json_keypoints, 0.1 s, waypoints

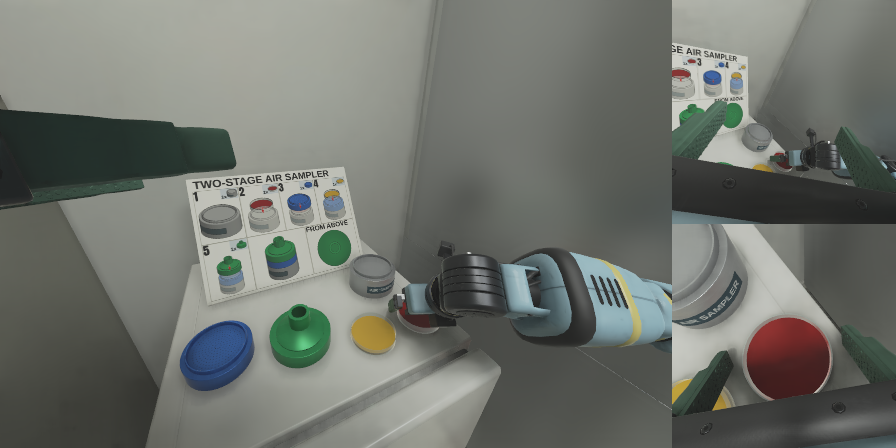R 534 -306 877, 59 -18 -78, -28 -96 1, 110. L 409 44 1213, 70 -71 -7, -68 -70 22, 110. Base. Camera 233 -27 1240, 87 -26 -41, -29 -96 0
{"right": {"points": [462.4, -284.5, 971.1, 551.6, -243.6, 876.3, 515.7, -368.5, 877.7]}, "left": {"points": [325.3, 129.2, 1221.9, 365.0, -1.2, 1227.8, 453.8, 89.3, 1198.9]}, "base": [0.0, 0.0, 0.000]}

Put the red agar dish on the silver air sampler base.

{"right": {"points": [462.6, -285.5, 968.3, 552.5, -244.0, 874.4, 516.2, -368.9, 874.5]}, "left": {"points": [325.3, 129.2, 1221.8, 365.1, -1.2, 1227.8, 453.8, 89.3, 1198.9]}}
